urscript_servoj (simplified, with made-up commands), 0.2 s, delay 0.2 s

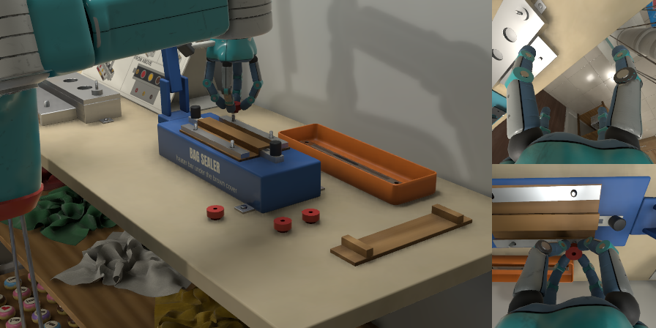R joints 93 23 -76 64 -87 88 -160, 538 -41 105, 0 0 -100, 77 63 0, 21, tips 0 -16 124, 16 0 122, 0 18 123, -18 0 123. L joints 72 91 -52 130 -73 93 -32, 339 336 190, 0 0 -100, 0 -100 0, 126, tips 0 73 123, 73 0 123, 0 -73 123, -73 0 123. Torso joints 383. Camera -275 -1090 495, 58 73 -35, 78 -63 -2
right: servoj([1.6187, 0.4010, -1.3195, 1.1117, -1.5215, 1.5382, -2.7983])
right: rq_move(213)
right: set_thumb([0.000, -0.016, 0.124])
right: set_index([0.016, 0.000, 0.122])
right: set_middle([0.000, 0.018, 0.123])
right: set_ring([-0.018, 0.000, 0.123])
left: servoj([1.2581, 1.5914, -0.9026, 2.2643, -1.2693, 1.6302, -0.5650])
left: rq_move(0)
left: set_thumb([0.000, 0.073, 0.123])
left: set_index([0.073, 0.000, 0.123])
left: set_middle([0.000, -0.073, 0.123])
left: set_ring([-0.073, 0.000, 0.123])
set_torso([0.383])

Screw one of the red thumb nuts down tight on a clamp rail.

right: servoj([1.6064, 0.4025, -1.3253, 1.1224, -1.5289, 1.5269, -2.7923])
right: rq_move(244)
right: set_thumb([0.000, -0.009, 0.120])
right: set_index([0.009, 0.000, 0.119])
right: set_middle([-0.001, 0.007, 0.119])
right: set_ring([-0.008, 0.000, 0.119])
